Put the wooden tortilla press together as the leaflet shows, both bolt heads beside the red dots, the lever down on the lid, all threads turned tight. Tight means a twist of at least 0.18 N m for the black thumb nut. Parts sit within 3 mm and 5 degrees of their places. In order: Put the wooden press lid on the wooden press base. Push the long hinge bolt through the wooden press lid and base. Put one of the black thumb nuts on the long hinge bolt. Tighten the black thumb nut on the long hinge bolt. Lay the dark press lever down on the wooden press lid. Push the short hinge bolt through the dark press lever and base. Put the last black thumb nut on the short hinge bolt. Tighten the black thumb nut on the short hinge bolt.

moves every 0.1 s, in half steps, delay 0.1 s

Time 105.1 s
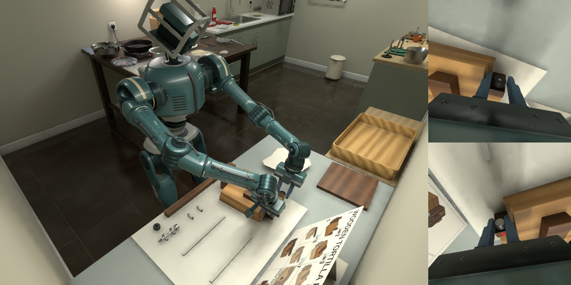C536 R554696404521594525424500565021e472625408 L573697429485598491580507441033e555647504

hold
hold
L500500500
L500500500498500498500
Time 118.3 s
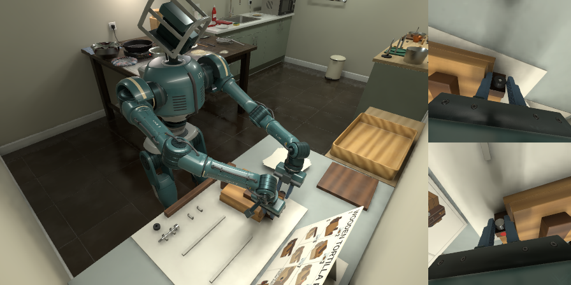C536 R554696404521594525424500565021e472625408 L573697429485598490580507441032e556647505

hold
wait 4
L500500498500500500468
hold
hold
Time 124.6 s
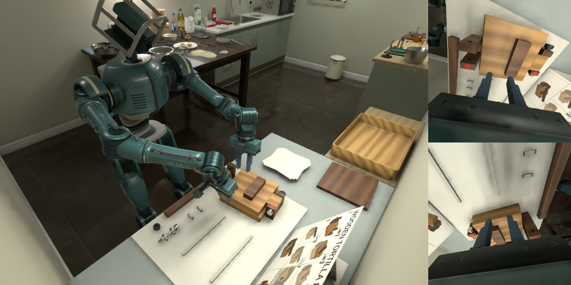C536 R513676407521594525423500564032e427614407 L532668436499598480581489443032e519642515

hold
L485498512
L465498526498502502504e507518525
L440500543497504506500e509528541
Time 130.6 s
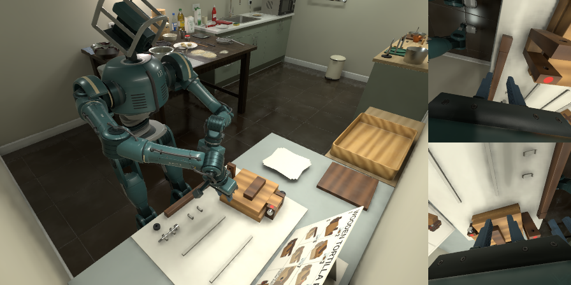C536 R512676407521594525423500564032e427613407 L494684449484597482574500432036e514659527

L498548498522500481500
L498552498516500484500
L498544498509500489500
L500526500
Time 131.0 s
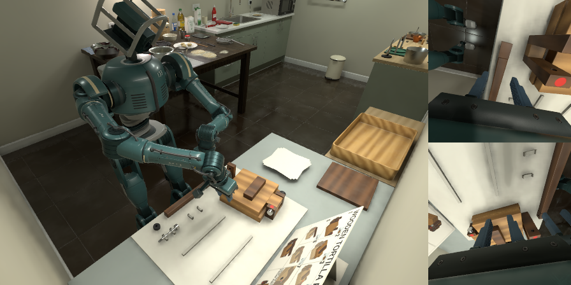C536 R512676407521594525423500564032e427613407 L494692449498600498574500432048e512657520

L500510500502500500500
hold
hold
hold
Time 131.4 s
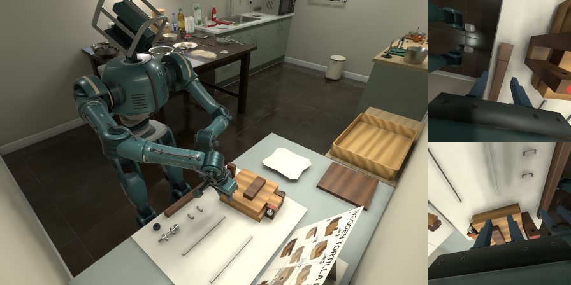C536 R512676407521594525423500564032e427613407 L494695449500600500574500432048e511658519

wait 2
L500510500
L500522502
L500532502
L500534500500500498500
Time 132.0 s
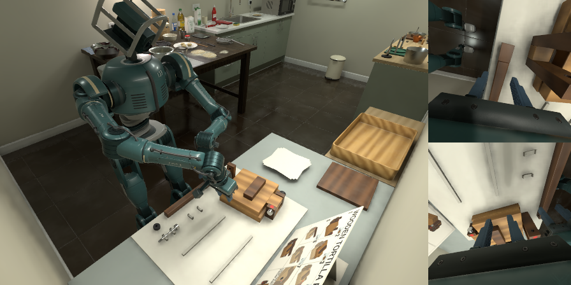C536 R512676407521594525423500564032e427613407 L494698449500600500574500432048e511658520

L500530500
L500524500
L502518500
L500512500
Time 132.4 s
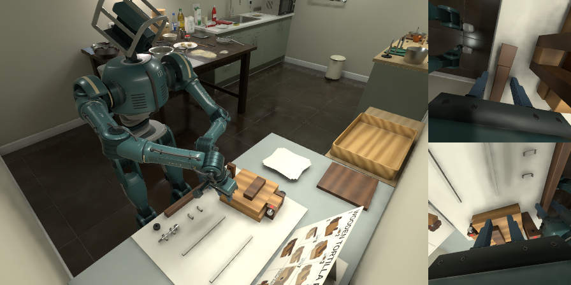C536 R512676407521594525423500564032e427613407 L494704449501600501574500432048e510660521

hold
hold
L500500500500500500460
L500500500500500500460
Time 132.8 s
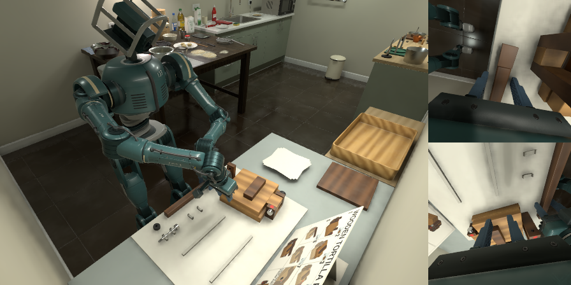C536 R512676407521594525423500564032e427613407 L494705449501600500574500432048e509661521

L500500500500500500460
L500500500500500500462
hold
hold
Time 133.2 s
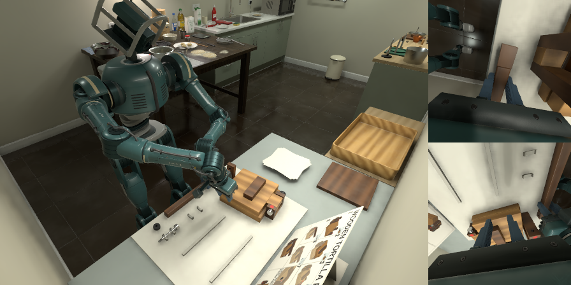C536 R512676407521594525423500564032e427613407 L494705449501600500574500432025e509661521

hold
L500492500
L500480500
L500464498
L500458500
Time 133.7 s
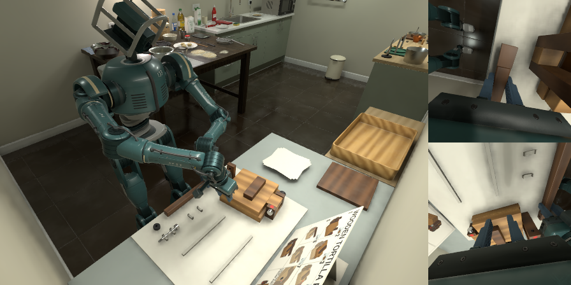C536 R512676407521594525423500564032e427613407 L494703449501600501574500432024e510660521

L500462500
L500472500
L500484500
hold
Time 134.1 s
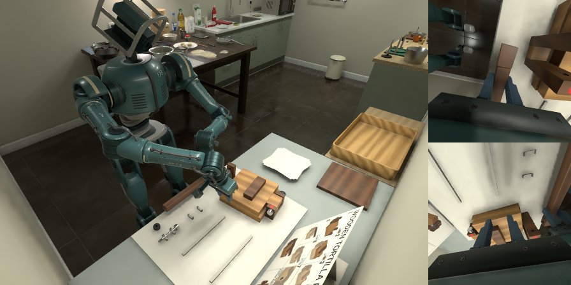C536 R512676407521594525423500564032e427613407 L494695449501600501574500432024e511657519

L500500500
hold
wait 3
L500486500498506502500
L500470500498512502500
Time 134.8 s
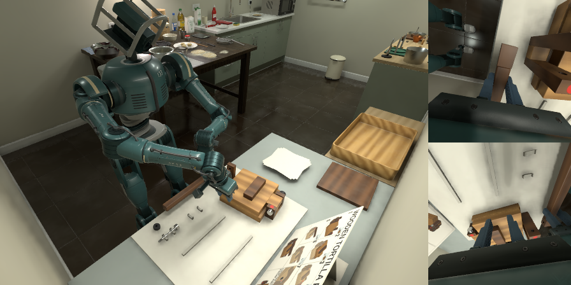C536 R512676407521594525423500564032e427613407 L494695449501600501573500432024e511657519

L500450500500518500500e521468490
L500436500500526500500e535444486
L500432502500530500500e541430487
L502438502500530500500e537428490
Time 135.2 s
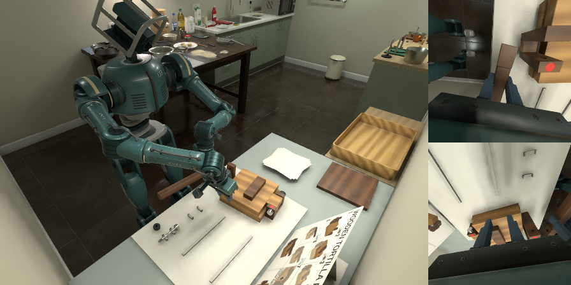C536 R512676407521594525423500564032e427614407 L494684449500600500561500421024e515651518

L504452500500534500500e529436493
L506464499500536500500e524444497
L508474499500536500500e522446499
L508478499500538502500e522440501
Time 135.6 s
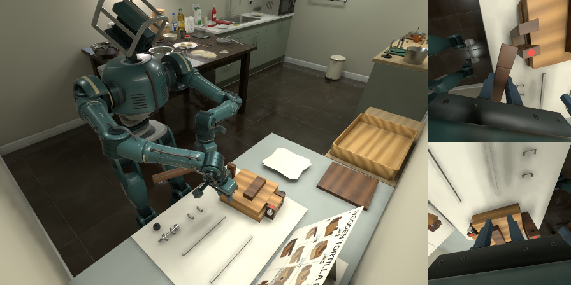C536 R512676407521594525423500564032e427613407 L495674449501600500539500408024e522637516

L510482499500538502500e519448504
L510484499500538500500
L510486499500538500500
L510486497498538500500
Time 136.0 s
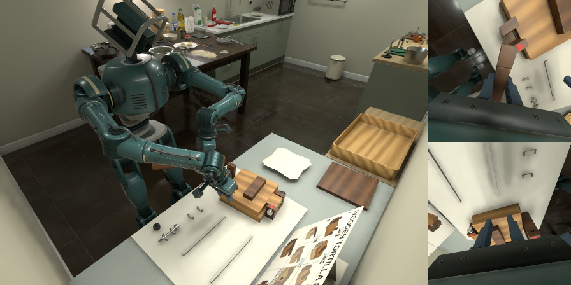C536 R512676407521594525423500564032e427614407 L497671449501600500511500401024e526627517

L510486497498538500500
L510488499500538500500
L510490499500538500500
L510490499500538500500
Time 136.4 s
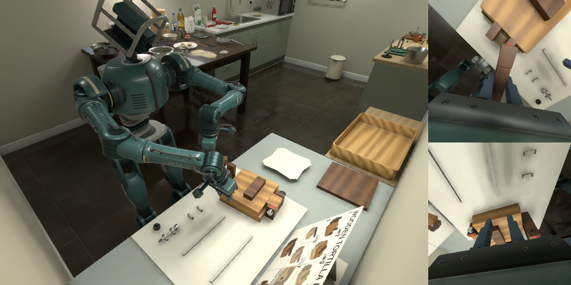C536 R512676407521594525423500564032e427614407 L500668448501600500479500402024e527624517

L510490499500538502500
L510490497500538502500
L510490497500538500500
L508490499500538500500
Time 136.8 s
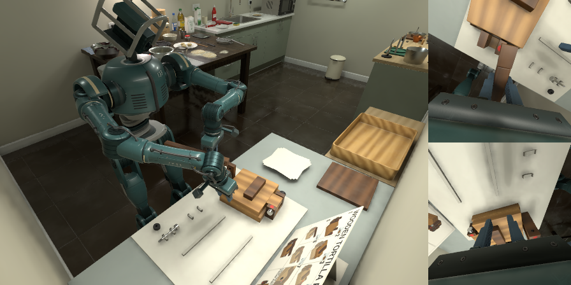C536 R512676407521594525423500564032e427614407 L502666448500600500455500411024e527623518

L508492499500538500500
L510492499500538500500
L510492499500538500500
L510494499500538500500
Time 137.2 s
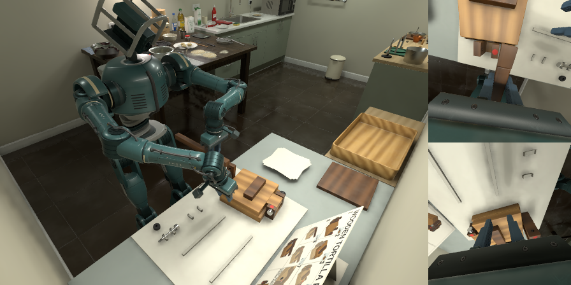C536 R512676407521594525423500564032e427614407 L504664448500600499429500430024e528620518

L510494499502538500500
L510494499502538500500
L508494497500538500500
L510494497500536500500
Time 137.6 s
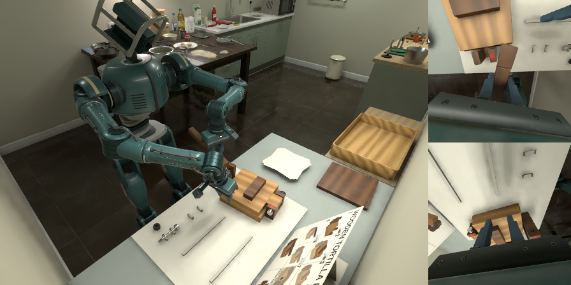C536 R512676407521594525423500564032e427614407 L506663447500600500412500453024e528619518

L510494499500538500500
L510496499500538500500
L510496499500538500500
L510496499502538500500
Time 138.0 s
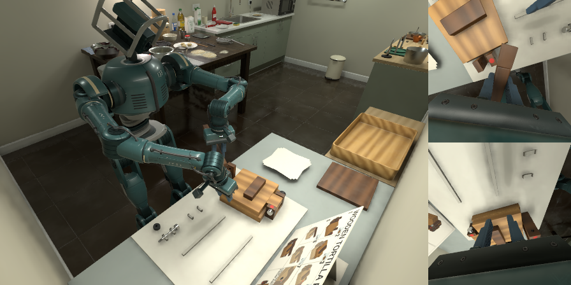C536 R512676407521594525423500564032e427614407 L508662447500600499403500476024e528618518

L510496499502538500500
L508498499500536500500
L506498499500522500500
hold
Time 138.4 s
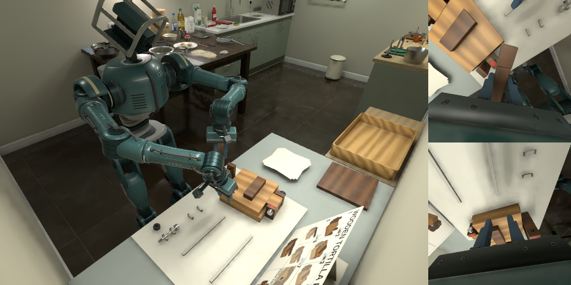C536 R512676407521594525423500564032e427614407 L510662447500600500400500503024e528617518

hold
hold
L502498500500516500500
L508498499500532500500
L510498499502538500500
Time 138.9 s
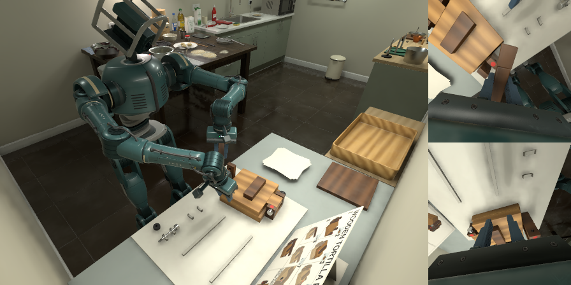C536 R512676407521594525423500564032e427614407 L510662447500600500400500508024e528617518

L510500499502538500500
L510500499500538500500
L510500499500538500500
L510500499500538500500
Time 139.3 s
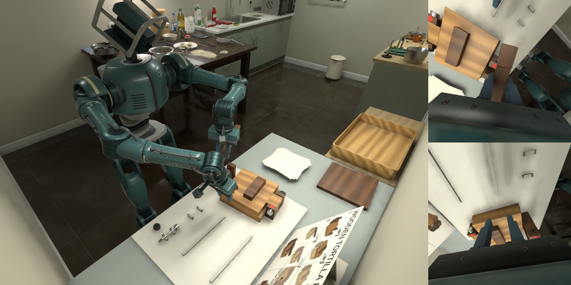C536 R512676407521594525423500564032e427614407 L512661446500600500407500537024e529616519

L508502497500538500500
L510502499500538500500
L510502499502538500500
L510502499502538498500
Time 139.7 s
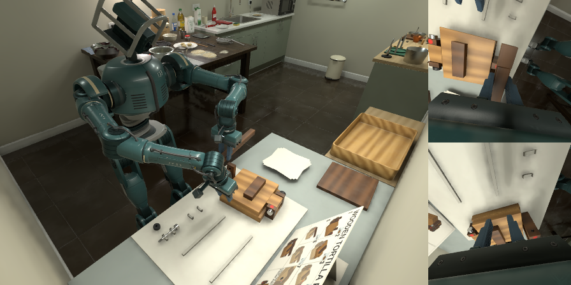C536 R512676407521594525423500564032e427614407 L514662446500600500421500562024e529616519

L508502497500538498500
L510502497500538500500
L510504499500538500500
L510504499500538500500
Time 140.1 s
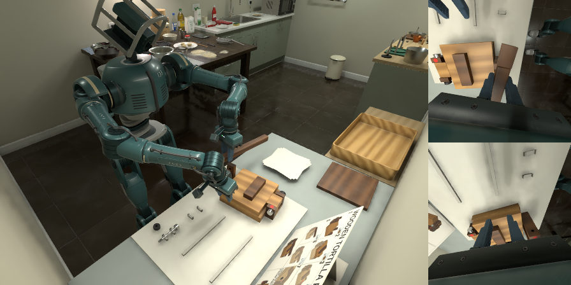C536 R512676407521594525423500564032e427614407 L516663446500600500442500582024e529616519

L510504499500538498500
L510504499500538498500
L510504499500538498500
L510506499500538500500
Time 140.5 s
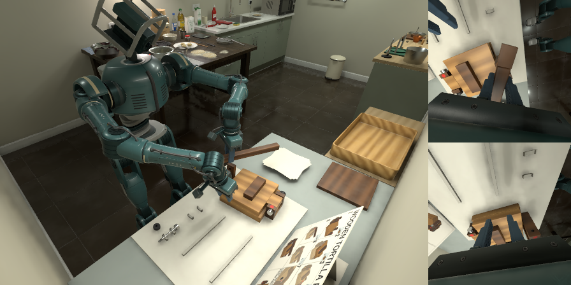C536 R512676407521594525423500564032e427614407 L519664445500600500471500596024e529616519

L510506497500538500500
L510508499502538498500
L508508499500538498500
L510508497500538500500
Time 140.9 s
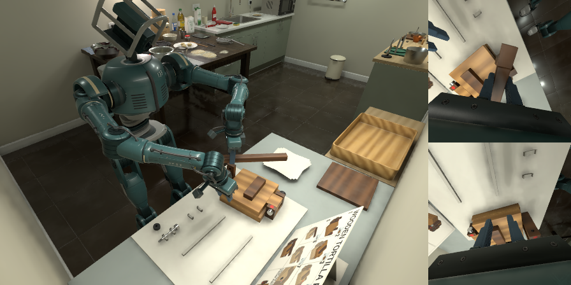C536 R512676407521594525423500564032e427614407 L521666445501600500500500600024e529616519

L510508499500538500500
L510510499500538498500
L510512499500538498500
L510514497500538498500
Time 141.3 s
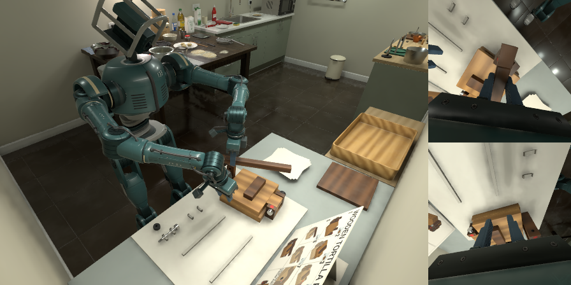C536 R512676407521594525423500564032e427614407 L523667445500600500525500597024e529617519

L510516497500538500500
L508520499500534500500
L508522499500528498500
L506520499498518498500
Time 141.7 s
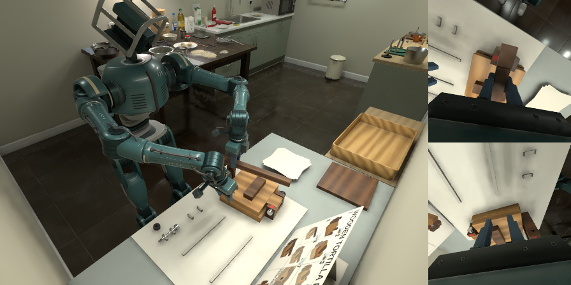C536 R512676407521594525423500564032e427614407 L525671444500600500551500586024e529618519

L502518498498508500500
hold
hold
hold
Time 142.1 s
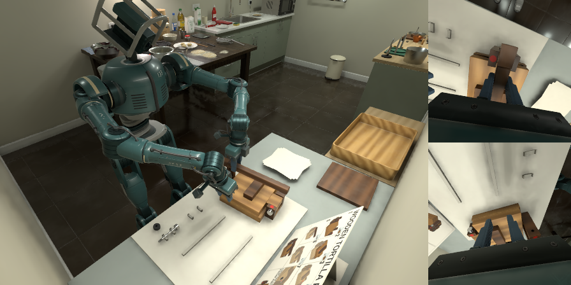C536 R512676407521594525423500564032e427614407 L525675444500600500558500581024e528620519

hold
L500500500500502500500
hold
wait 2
L506500497500500498500
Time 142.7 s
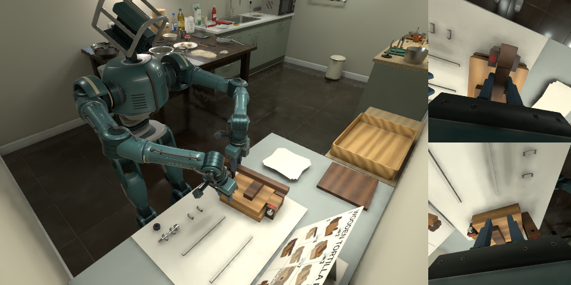C536 R512676407521594525423500564032e427614407 L525675444500600500559500581024e528620519

L511500493
L517500488
L519502486502500498500
L515506488
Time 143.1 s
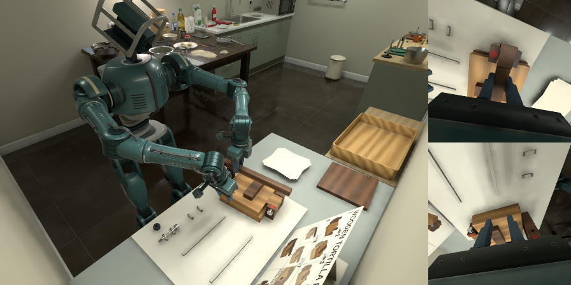C536 R512676407521594525423500564032e427614407 L528675443501600500559500581024e528619518

L507508493
L504514500
L502518500
L502524500
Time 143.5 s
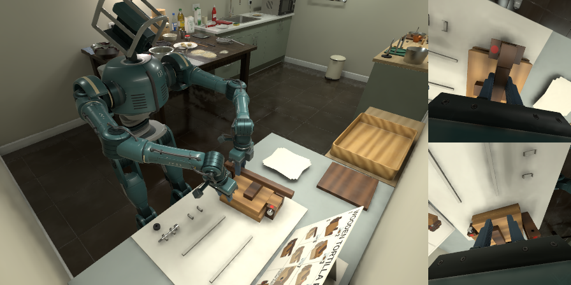C536 R512676407521594525423500564032e427614407 L530678442501600501559499581024e527620516

L500528500
L500528500
L500522500
L500512500
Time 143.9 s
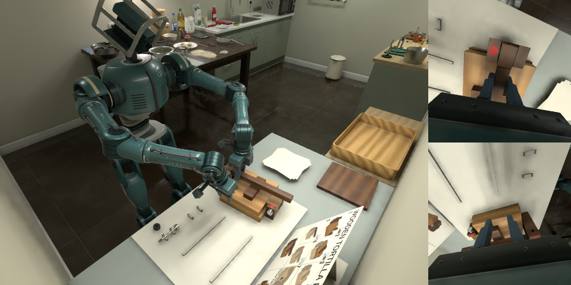C536 R512676407521594525423500564032e427614407 L530684442501600501559498581024e526623516

hold
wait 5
L500500500500502500500
hold
L500500498498500502500
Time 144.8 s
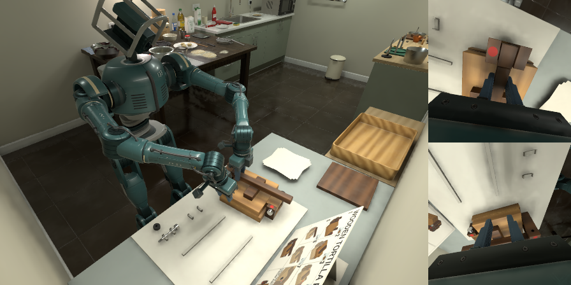C536 R512676407521594525423500564032e427614407 L530685442501600501559499581024e526624516

L500502498
L500502500
L498502500500500500524
hold
